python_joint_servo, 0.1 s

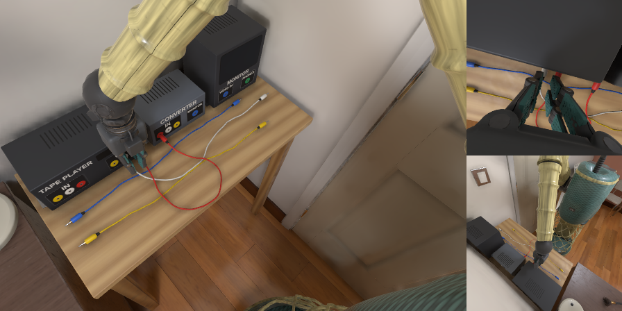R joints 135 -5 25 102 -26 -35 44, 717 41 67, 4 1 -100, -1 -100 -1, 16. Torso joints 575. Camera 326 152 679, 34 -42 -84, -68 -73 9
arm.servo_j([2.349, -0.091, 0.440, 1.774, -0.450, -0.610, 0.759])
arm.gripper.move(0.016)
torso.move(0.575)

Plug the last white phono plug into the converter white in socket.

arm.servo_j([2.419, -0.077, 0.395, 1.872, -0.437, -0.483, 0.824])
